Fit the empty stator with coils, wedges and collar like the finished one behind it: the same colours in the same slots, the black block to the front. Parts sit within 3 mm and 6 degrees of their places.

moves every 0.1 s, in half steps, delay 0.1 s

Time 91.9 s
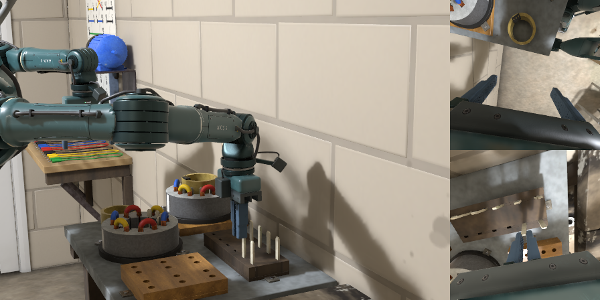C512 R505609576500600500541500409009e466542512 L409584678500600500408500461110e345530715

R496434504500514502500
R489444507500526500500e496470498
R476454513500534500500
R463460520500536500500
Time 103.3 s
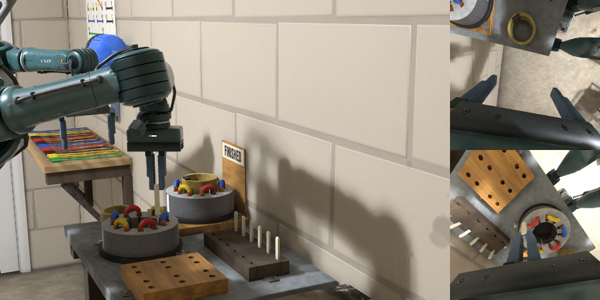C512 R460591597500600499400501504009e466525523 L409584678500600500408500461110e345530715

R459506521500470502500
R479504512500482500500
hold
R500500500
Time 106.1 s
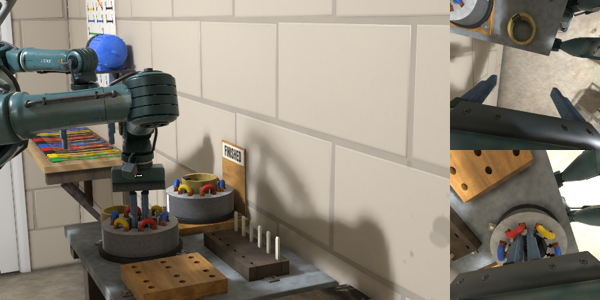C512 R451613601500600500401500483010e469536532 L409584678500600500408500461110e345530715

hold
hold
R500488502
R500472502
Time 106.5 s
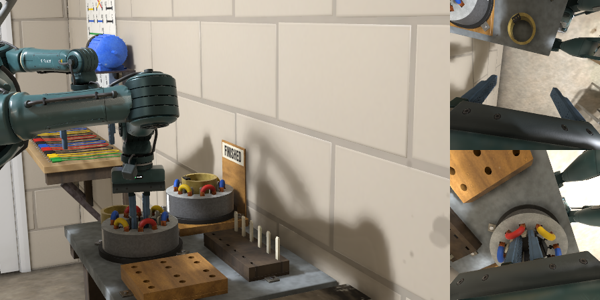C512 R451613601500600500401500483014e469536531 L409584678500600500408500461110e345530715

R500458500
R498448500
R510454503500508500506
R525472507500520502500
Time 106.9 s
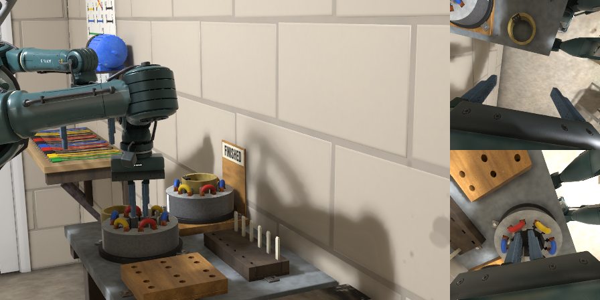C512 R451605601500600500401500483014e468532530 L409584678500600500408500461110e345530715

R543490513500532502500
R551498516500536500500e501498508
R554502518500536500500e501498512
R554504518500536500500
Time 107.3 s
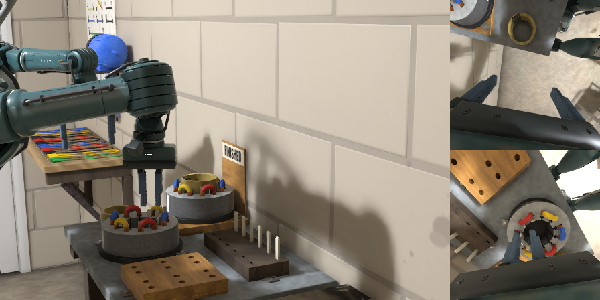C512 R459602604499600500400499503020e468531531 L410584678500600500408500461110e345530715

R554506518500536500500
R556504519500536498500
R556504519500538498500
R554506518500538500500
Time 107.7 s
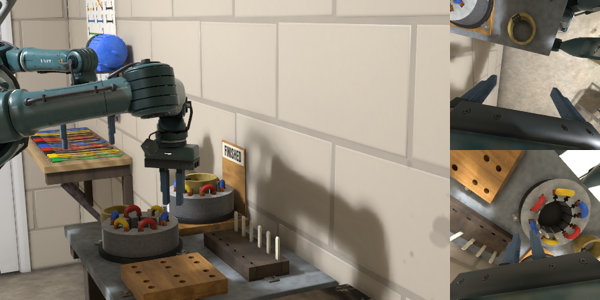C512 R472603608499600500405499532020e468532535 L409584678500600500408500461110e345530715

R554506518500536500500
R556506519500536498500e499504526
R556506517500536498500e499502530
R554506518500536500500
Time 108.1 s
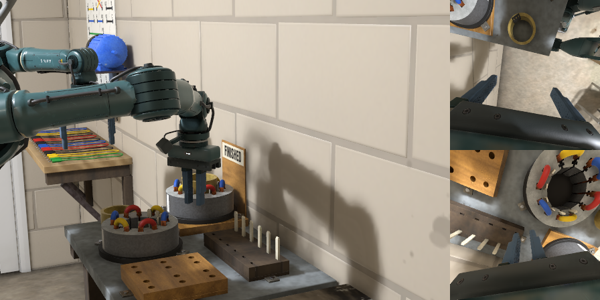C512 R482604612499600500416499554020e468534539 L409584678500600500408500461110e345530715

R554508518500536500500
R554508518500536500500
R554508518500538498500
R554508518500538498500
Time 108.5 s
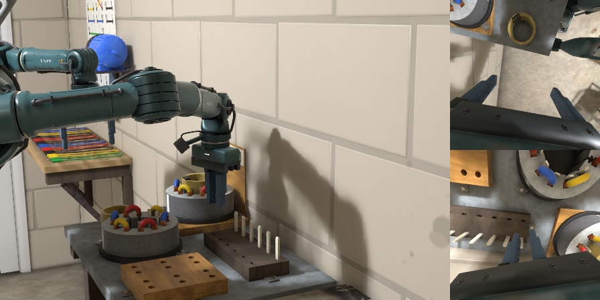C512 R495605616499600500436499576020e468537548 L409584678500600500408500461110e345530715

R551506516500534500500
R541506513500532500500
R525504507500524498500
R512502503500512498500
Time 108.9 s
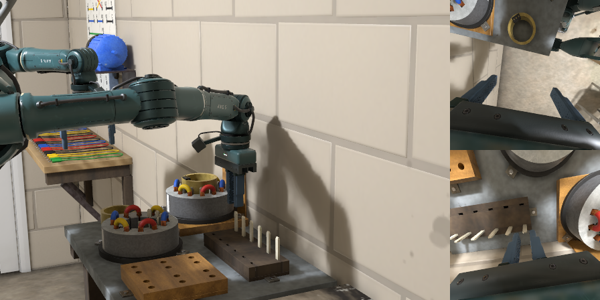C512 R504607619499600500456499590020e466541556 L409584678500600500408500461110e345530715

hold
hold
hold
R500518500
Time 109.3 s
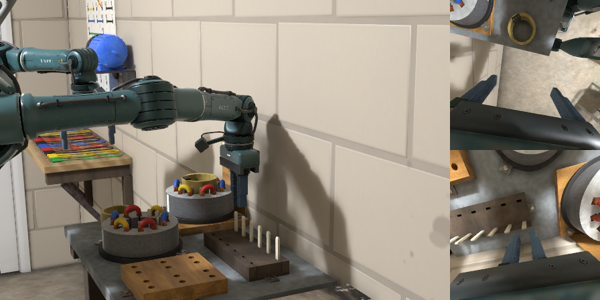C512 R505607620499600500459499591020e466541556 L409584678500600500408500461110e345530715

R500534500498500500500
R500536502e497512510 Le500500500
R500524502
R500512500
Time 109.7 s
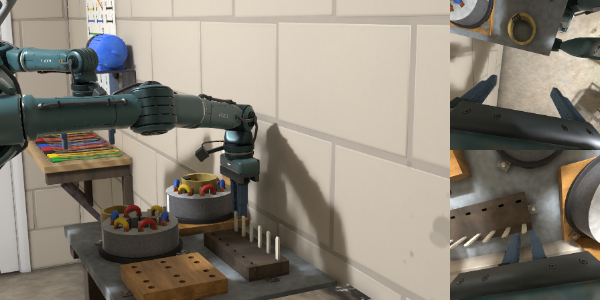C512 R505613620499600500459500591020e465543558 L410584678500600500408500461110e345530715

hold
hold
R500498500500500500480
hold
hold
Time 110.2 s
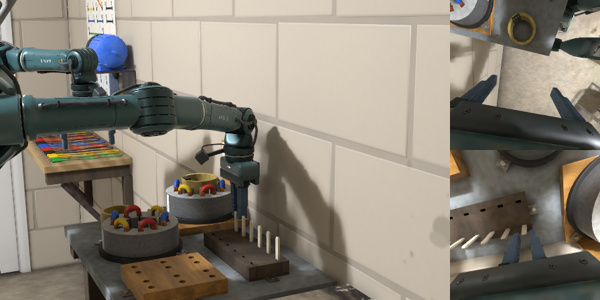C512 R505614620499600500459500591016e465544558 L409584678500600500408500461110e345530716

hold
hold
hold
R500498500
R500488500
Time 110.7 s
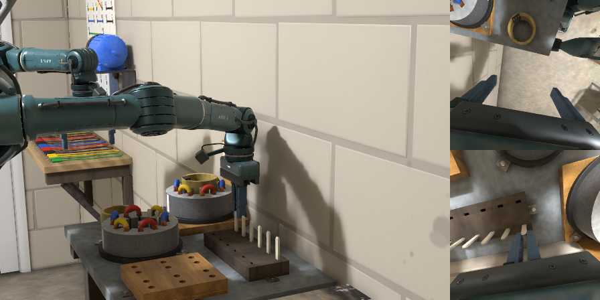C512 R505614620499600500459500591009e465544558 L409584678500600500408500461110e345530716

R500472502
R500448502
R496430500500498500500
R487424494500488500500
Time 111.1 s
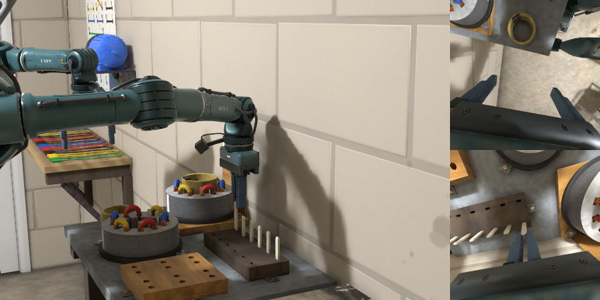C512 R505606620500600500459500591009e465541557 L409584678500600500408500461110e345530715

R471430491500478500500e502452464
R446444484500472500500e505452452
R422456477500470500500e505458436
R408472473500468502500e503468436
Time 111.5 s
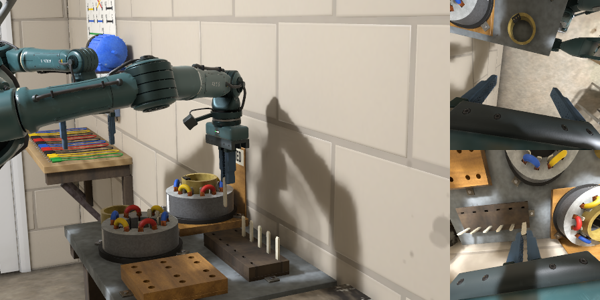C512 R497592617500600500445500583009e466531550 L409584678500600500408500461110e345530715

R404484473500468502500e502478446
R402494473500468502500e500480452
R403500471500468502500
R403504471498468502500
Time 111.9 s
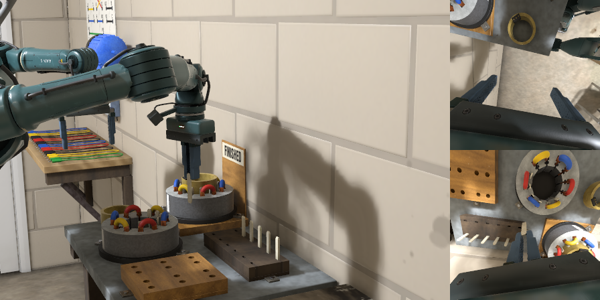C512 R477589611500600500427500568009e467525538 L409584678500600500408500461110e345530715

R403508471500468502500
R402512473500468502500
R406514473500468500500e498494486
R420512477500470500500e497490494
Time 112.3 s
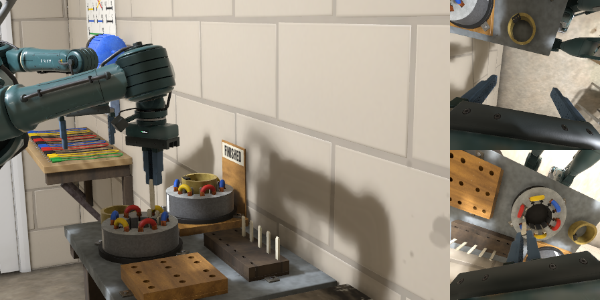C512 R457591605500600500413500549009e467524532 L409584678500600500408500461110e345530716

R442510483500474502500e498494498
R467506490498484502500e502504500
Re502504502
hold
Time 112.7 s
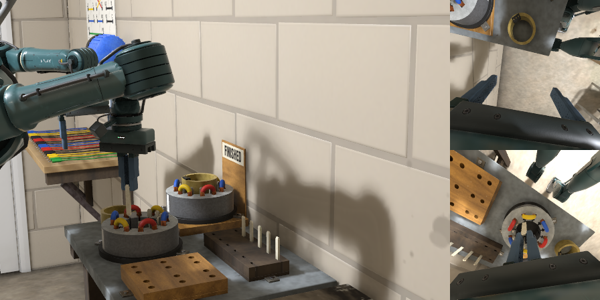C512 R446592602500600499406501535009e466523531 L409584678500600500408500461110e345530715

hold
R500520500
R502538502502500502500
R502542500
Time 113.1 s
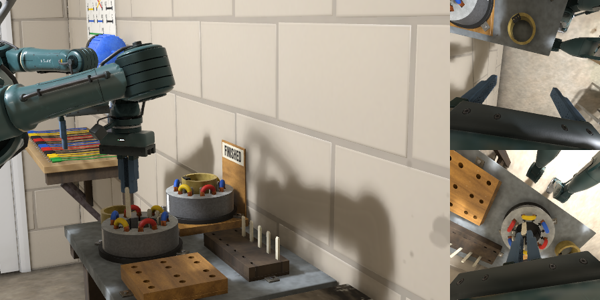C512 R446595602500600499406500535009e467524531 L409584678500600500408500461110e345530716

R502536500
R500534500
R498540500
R500544500
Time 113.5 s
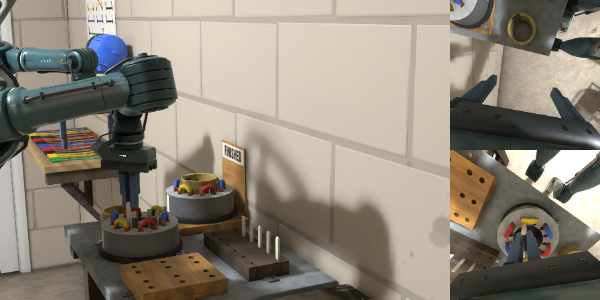C512 R446603602499600500406499535009e468529532 L409584678500600500408500461110e345530715

R500546500e503518510
R500540500
R500530500
R500516500
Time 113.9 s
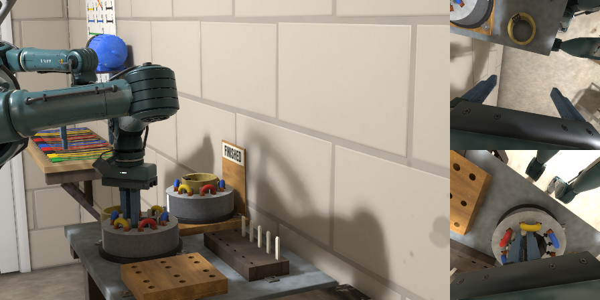C512 R446613602499600500406499535009e468534534 L409584678500600500408500461110e345530716

hold
hold
R500504500500500500510
R500504500500500500505
hold
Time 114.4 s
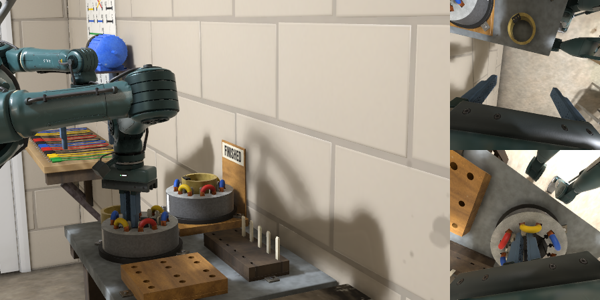C512 R446613602499600500406499535013e469534534 L409584678500600500408500461110e345530716

hold
R500496500
R500482500
R500466500
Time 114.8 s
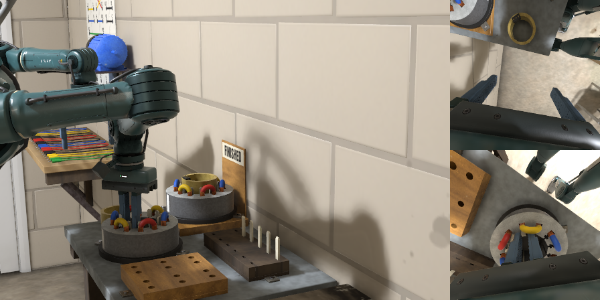C512 R446613602499600500406499535014e468534534 L409584678500600500408500461110e345530716

R500452500
R506448501500502500506
R536464504498514500500
R572482508498526500500e499494492
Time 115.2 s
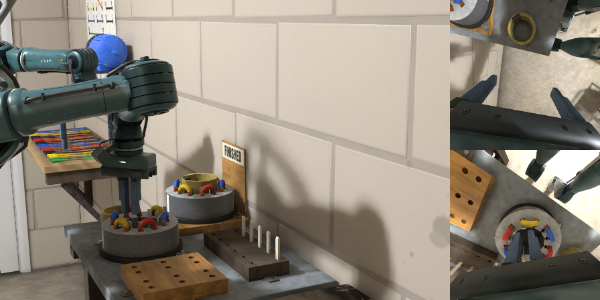C512 R447604602499600500407499536014e468530532 L409584678500600500408500461110e345530715

R597498513500534500500e500502498
R609504515500538500500e502508504
R613508515500538498500e503514512
R613510513500536498500e502512516
